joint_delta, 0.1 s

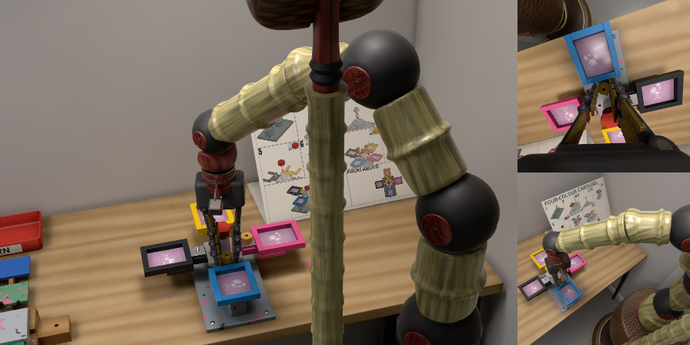R joints -41 -2 29 101 0 52 48, 399 319 106, 0 0 -100, 12 99 0, 23. Torso joints 121. Camera -799 341 1059, 84 -7 -54, -11 -99 -5

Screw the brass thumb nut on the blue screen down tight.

R500500500500500502632515
